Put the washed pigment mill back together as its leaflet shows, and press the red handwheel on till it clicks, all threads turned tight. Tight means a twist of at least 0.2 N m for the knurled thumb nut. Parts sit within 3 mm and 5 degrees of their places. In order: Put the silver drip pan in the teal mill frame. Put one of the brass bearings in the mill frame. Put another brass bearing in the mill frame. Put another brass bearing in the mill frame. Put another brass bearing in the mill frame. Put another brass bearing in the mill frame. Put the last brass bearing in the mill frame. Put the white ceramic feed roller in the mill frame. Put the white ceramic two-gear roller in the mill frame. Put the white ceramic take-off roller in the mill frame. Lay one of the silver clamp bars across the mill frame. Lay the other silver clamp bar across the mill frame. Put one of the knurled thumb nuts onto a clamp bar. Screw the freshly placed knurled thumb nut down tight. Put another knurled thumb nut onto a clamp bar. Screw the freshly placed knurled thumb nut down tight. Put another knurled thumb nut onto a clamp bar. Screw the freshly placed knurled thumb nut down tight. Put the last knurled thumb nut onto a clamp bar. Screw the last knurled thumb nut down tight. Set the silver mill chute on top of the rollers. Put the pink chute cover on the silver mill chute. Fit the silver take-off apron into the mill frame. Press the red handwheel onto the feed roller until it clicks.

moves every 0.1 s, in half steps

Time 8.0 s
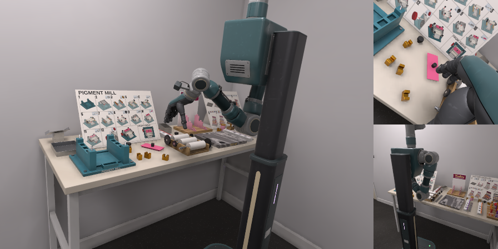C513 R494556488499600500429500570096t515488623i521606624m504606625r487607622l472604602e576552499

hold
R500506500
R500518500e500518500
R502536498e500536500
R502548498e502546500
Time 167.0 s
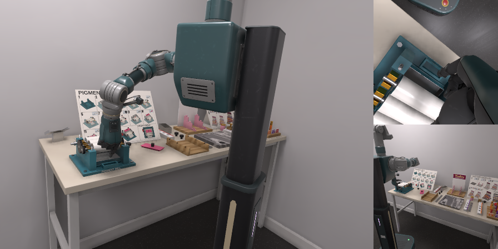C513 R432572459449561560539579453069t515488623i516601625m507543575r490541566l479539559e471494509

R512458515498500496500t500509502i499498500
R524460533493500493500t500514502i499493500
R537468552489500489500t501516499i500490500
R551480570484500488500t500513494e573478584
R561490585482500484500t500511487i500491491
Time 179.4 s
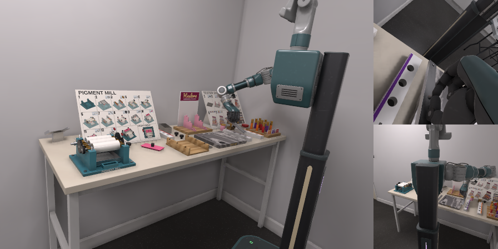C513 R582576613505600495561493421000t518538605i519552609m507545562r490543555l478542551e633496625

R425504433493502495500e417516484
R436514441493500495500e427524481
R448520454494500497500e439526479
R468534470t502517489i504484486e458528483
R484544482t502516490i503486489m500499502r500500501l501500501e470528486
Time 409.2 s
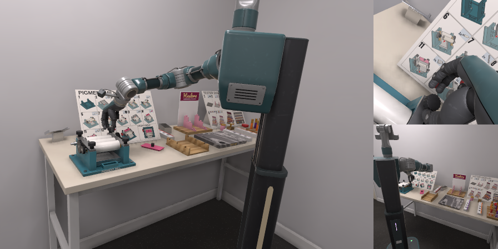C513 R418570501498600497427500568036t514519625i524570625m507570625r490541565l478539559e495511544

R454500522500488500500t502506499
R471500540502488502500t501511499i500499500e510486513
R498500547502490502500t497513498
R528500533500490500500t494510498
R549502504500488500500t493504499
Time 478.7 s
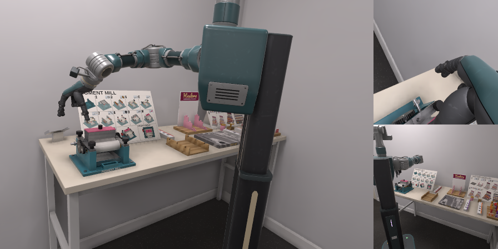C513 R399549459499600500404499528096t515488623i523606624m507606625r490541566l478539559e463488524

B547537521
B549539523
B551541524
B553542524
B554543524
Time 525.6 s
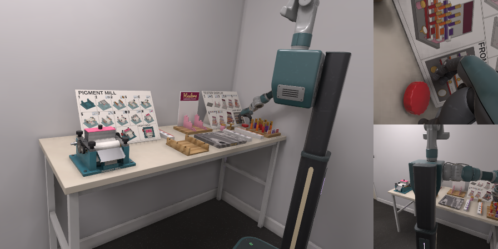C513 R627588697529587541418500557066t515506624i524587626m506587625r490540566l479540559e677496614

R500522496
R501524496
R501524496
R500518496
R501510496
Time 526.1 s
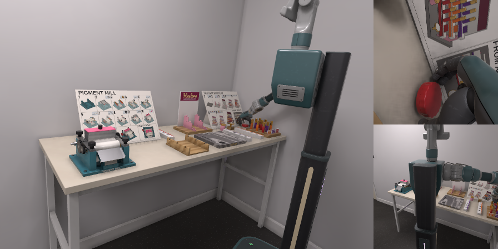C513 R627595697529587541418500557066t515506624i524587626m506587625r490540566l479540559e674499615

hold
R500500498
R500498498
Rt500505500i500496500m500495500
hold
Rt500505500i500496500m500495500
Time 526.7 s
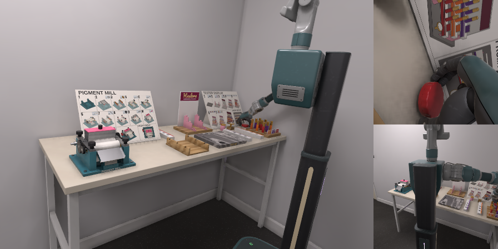C513 R627595697529587541418500557062t515509624i524585626m506585625r490540566l479540559e674499615

Rt500505500i500496500m500495500
Ri500495500m500495500
Rt500504500i500495500m500495500
Rt500499500i500495500m500501500
Rt500510499m500496499
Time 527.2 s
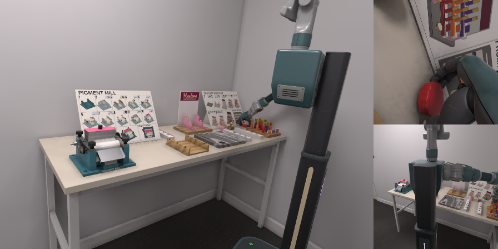C513 R627595697529587541418500557052t515512624i524580626m506579626r490540566l479540559e674499615

Rt502529494i499488498m500487496r500500498l500500498
Rt504546485i498480495m499478493r500500497
Rt505548483i498476494m499476492l501500497
Rt505548482i497474494m500474492r500500497
Rm500474491r500500497l501501498
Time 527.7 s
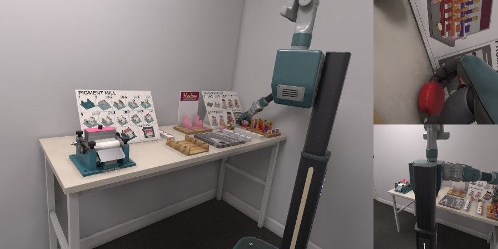C513 R627595697529587541418500557047t515516624i524578625m506578625r490540562l479540556e674499615

Rt505548481l500500498
Rr500500497l500500498
hold
Rr500501497l500501498
R501500496
hold
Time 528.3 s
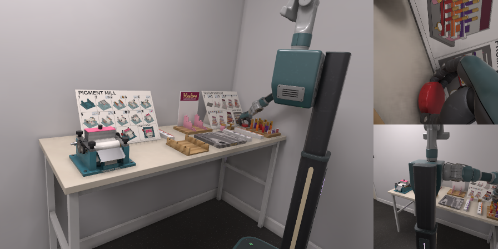C513 R627595697529587541418500557047t516516624i524578625m505578625r490541558l479541553e674499615

Rt504548481r499501498l500501498
hold
hold
R502482498r500502499
R502462498
R500436498500502500500
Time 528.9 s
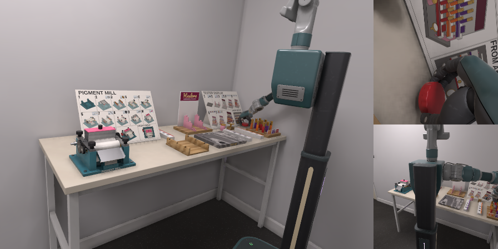C513 R627592697529587541418500557047t515516624i524578625m505578625r490543556l478542551e675497615

R500418496
R500404496
R500400496
R500396498
R500396498
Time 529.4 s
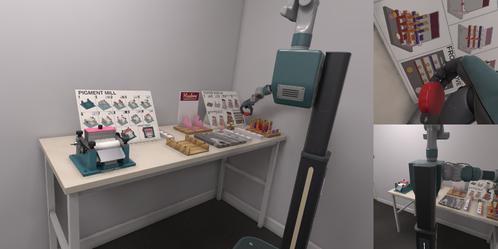C513 R628568697529587541418500558047t515516624i524578625m505578625r490543556l478542551e686490610

R498400496498498500500
R495408491496498499500
R490426483491494495500
R482446472485490494500
R475466461479484491500
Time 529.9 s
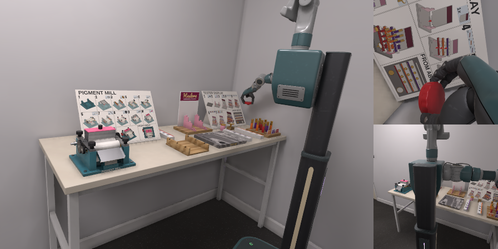C513 R626548693529588537416505554047t515516624i524578625m505578625r490543556l478542551e690489607

R468482454472480487500
R465492448470478484500
R465498446472478483500
R465500446471478481500
R465498446473478479500
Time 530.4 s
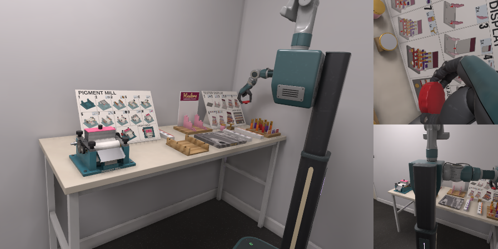C513 R617546680536591521410528532047t515516624i524578625m505578625r490543556l478542551e683488611

R463498446473478479500
R465498444475478477500
R465498444475478477500
R463498444477478475500
R463500444479478474500
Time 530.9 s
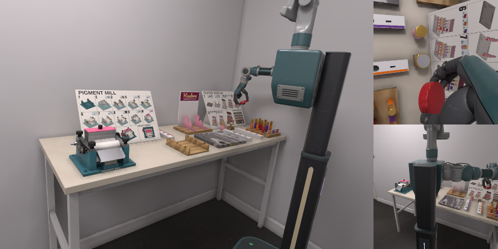C513 R609546668549586510413549507047t515516624i524578625m505578625r490543556l478542551e671488617

R463500444478478472500
R465502444480478472500
R463502442482478472500
R465502442484478472500
R465500442484478470500
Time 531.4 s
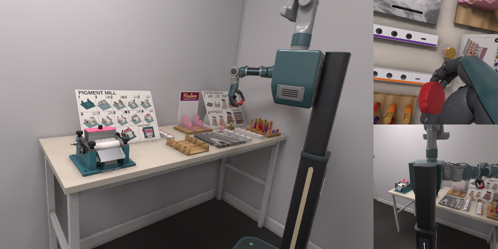C513 R599546652569572509431569478047t515516624i524578625m505578625r490543556l478542551e654489621

R465502442486476467500
R462502440488476467500
R462502440490478469500
R467502442490478469500
R474502451493482475500t503548481m501474491
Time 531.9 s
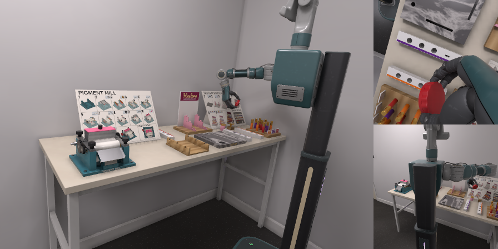C513 R591546638584551519460582458047t515516624i524578625m505578625r490543556l478542551e635491622

R479500460496486480500
R484500468498488482500
R482502468498488482500
R477502461498486480500t504542486i497478495m501477493
R474500455497484476500t504535490i497482496m501480494
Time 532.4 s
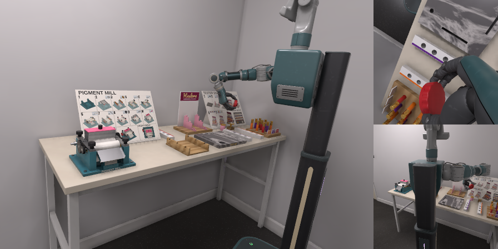C513 R586546631589538527478585452047t513516624i524577625m506579625r490543556l478542551e623493620

R477500461499484478500
R484500470500488484500t505535490
R494500483
R499498492500498498500t506541487i497480495m499478493
Rt506545484i497477494m499476492
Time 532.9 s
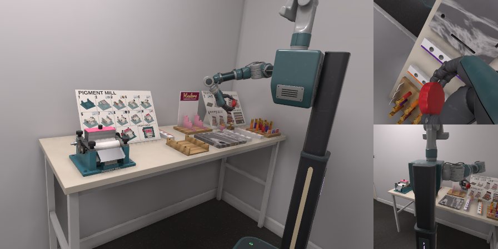C513 R582546624590525536496586450048t514515624i524578625m507579625r490543556l478542551e614490618

Rt507549481i497475494m499474491
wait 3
Re474448489
Re474448489
R500500496t506546483i496476494m499475492
Rt505538488i496480496m499479494
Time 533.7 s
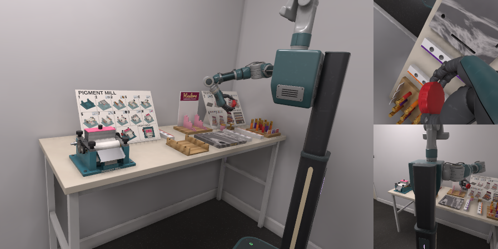C513 R582546624590525536496586450047t515516624i525577625m507578625r490543556l478542551e614490618

Rt505536489i496482496m500481494
Rt505541487i497479495m500479493e496490499 B501501501
Rt504545484i497477494m500477492 B504505504
Rt504549481i497474494m500475491 B508511510
B513518516
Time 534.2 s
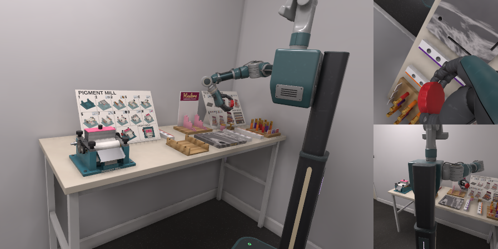C513 R577546622589526537496586450047t517515624i523578625m506578625r490543556l478542551e609488617

B518524522
B522530526
B526535531
B529540535
B532544539
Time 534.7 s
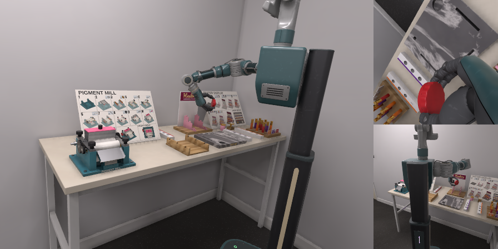C513 R542546609585525547502586450047t517515624i523578625m506578625r490543556l478542551e578488608

R502498498 B534549543
B536552546
B538556549
B540558551
Rt503549481i498474493 B542560553
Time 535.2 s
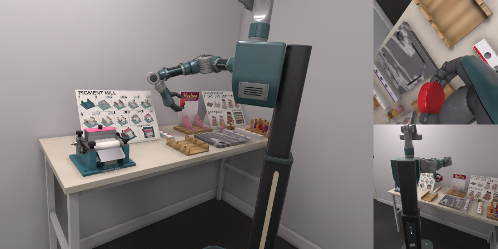C513 R498546583577525559510586451047t517515624i523578625m506578625r490543556l478542551e530488586

B543561554
B543562554
B543562554
Rt503542486i497479495m499478493 B542562554
Rt502536490i497482497m500481495 B541560553
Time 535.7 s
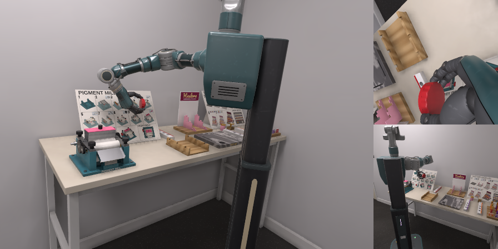C513 R442546537562525574520586454047t515515624i524577625m506578625r490543556l478542551e478488550

Rt503536490 B540558551
B539555549
B537552546
Rt504538489i497481496m500480494 B534549543
Rt504543486i497478495m499477493 B531545539
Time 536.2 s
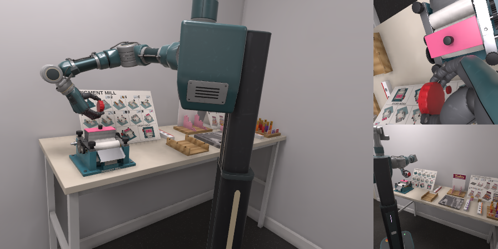C513 R406546493549525584527586458048t515515624i524578626m507578626r490543556l478542551e438488511

Rt505547482i497476493m499475491 B528540535
Rt506549481i497475493m499474491 B525534530
B521528526
B517523521
B513517516
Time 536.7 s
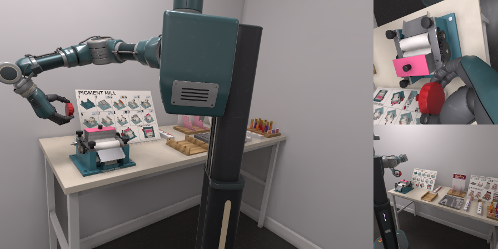C513 R390546466541525588531586461047t515515624i523577625m506578625r490543556l478542551e418488484

B509511510
Rt504543485i498479495m500478492 B504505504
Rt503536489i498483496m501481494
hold
Rt503539488i498481496m501480494
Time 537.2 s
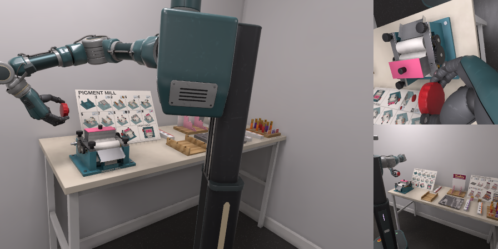C513 R388546462539526588532586461048t515515624i524577625m506578625r490543556l478542551e415488479

Rt504543485i497479495m500478492
Rt505547482i497476494m499476491
Rt505549481i497475494m499475491
hold
hold
R501510492e495498489
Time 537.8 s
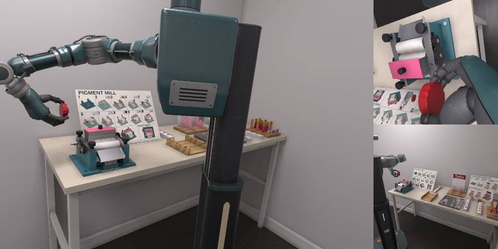C513 R388546461539525588532586461047t515515624i524577625m506578625r490543556l478542551e415488479

R500524486t505546483i497477495m500476492e487496477
R500544482502498500500t504539488i497481496m500480494e484496466
R500560486t504536489i497483496m500481494e486514466
R501580492e488536467
R504592498t504541487i497480496m500479493e493550473
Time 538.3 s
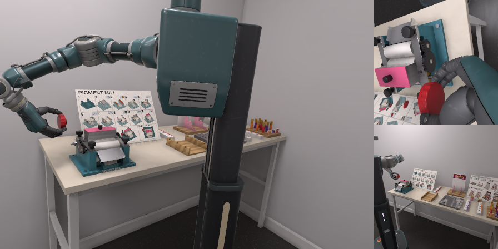C513 R387559458539524589532587462048t516515624i523578625m506578625r490543556l478542551e411491471

R504592500t504545484i498477495m500477492
R504582500498498502500t504549481i498475494m500475491
R504564498
R504544500
R502524498
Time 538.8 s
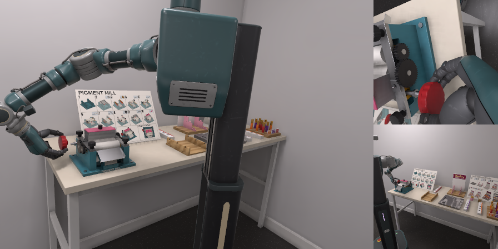C513 R387579458538525589532587462047t516515624i525577625m507578625r490543556l478542551e411502466

R504508498500500500500
Rt504546483i496477495m499476492
Rt503539488i497481496m500480494
Rt502536489i497482496m500481494
Rt502539488i497481496m500480494
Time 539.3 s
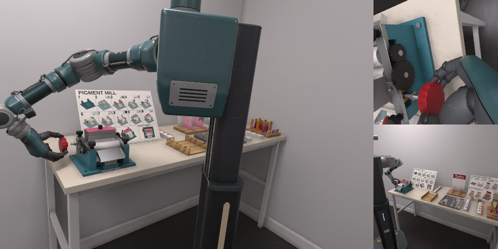C513 R387580458538525589532587462048t516515624i524578625m506578625r490543556l478542551e411503465

R500496500t503543485i497479495m500478492
Rt504547482i497476494m500476491
Rt505549481i497475494m500475491
hold
hold
R508500501504506498500
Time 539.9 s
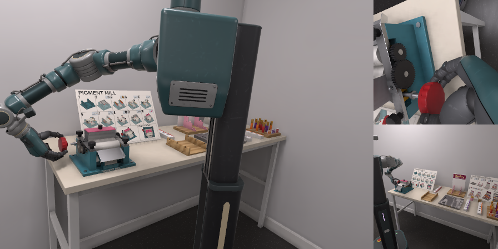C513 R387580458539525589532587462047t516515624i523577625m507578625r490543556l478542551e411503465

R512502502505512493500t504546483i497477495m499476492
R512502502t503539488i498481496m500480494
R510500503502504498500t502536489i498482496m500481494
R511498505t503539488i498481496m500480494
R511498505t503543485i497479495m500478492
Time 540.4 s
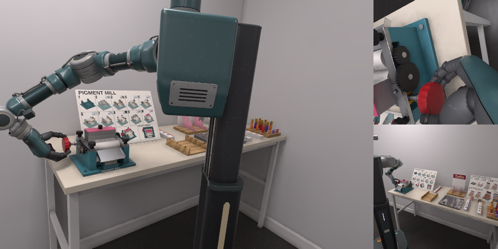C513 R389580459544521587533586462048t516515624i524578625m506578625r490543556l478542551e411505466

R509498505t504547482i497476494m499476491
R508500503t504549481i497475494m499475491
R508500503
R508498503
R509498505
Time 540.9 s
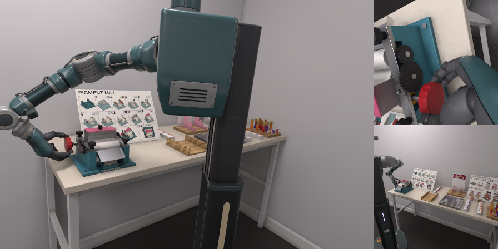C513 R391580461544521587533586462047t515515624i523577625m505578625r490543556l478542551e412504468

Rt503543485i498479495m501478492
R506498501t502536489i498483496m501481494
R504498500
Rt504541487i497480496m500479493
Rt504545484i497478495m500477492
Rt505549481i497475494m500474491
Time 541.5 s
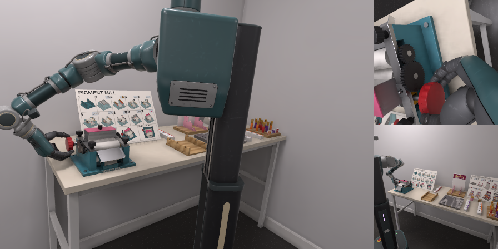C513 R392580461544521587533586462048t515515624i524577625m506578625r490543556l478542551e412504469

R506500501
R511500505e498494500
R513498506e501492506
R513498508
R515498510
